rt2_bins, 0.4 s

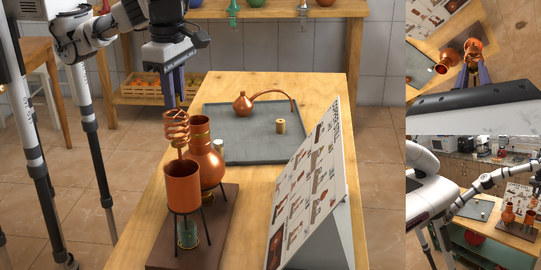R 739 -402 1206, 0 0 -100, -18 -98 0, 22. Base. Camera 1115 -1192 1592, -33 81 -48, 94 34 -6

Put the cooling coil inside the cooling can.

0 127 128 92 126 128 128 225 128 128 128
